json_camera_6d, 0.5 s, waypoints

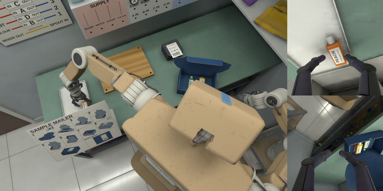R 516 29 1062, -3 3 100, -92 -39 -2, 20, tips 0 -19 146, 0 18 146. L -394 67 1221, 3 56 83, 100 1 -4, 52, tips 0 34 146, 0 -34 147. Base. Camera 1173, -4 -37 -93
{"right": {"position": [0.516, 0.029, 1.062], "rotation": [-0.386, 0.922, -0.044, -0.922, -0.387, -0.018], "gripper": 0.020, "thumb": [0.000, -0.019, 0.146], "index": [0.000, 0.018, 0.146]}, "left": {"position": [-0.394, 0.067, 1.221], "rotation": [0.032, -0.826, 0.562, 0.999, 0.008, -0.045], "gripper": 0.052, "thumb": [0.000, 0.034, 0.146], "index": [0.000, -0.034, 0.147]}, "base": [0.000, 0.000, 0.000]}

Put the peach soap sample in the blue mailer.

{"right": {"position": [0.516, 0.029, 1.063], "rotation": [-0.385, 0.922, -0.044, -0.922, -0.386, -0.018], "gripper": 0.020, "thumb": [0.000, -0.019, 0.146], "index": [0.000, 0.018, 0.146]}, "left": {"position": [-0.403, 0.074, 1.231], "rotation": [0.032, -0.828, 0.560, 0.999, 0.010, -0.043], "gripper": 0.052, "thumb": [0.000, 0.034, 0.146], "index": [0.000, -0.034, 0.147]}, "base": [0.000, 0.000, 0.000]}
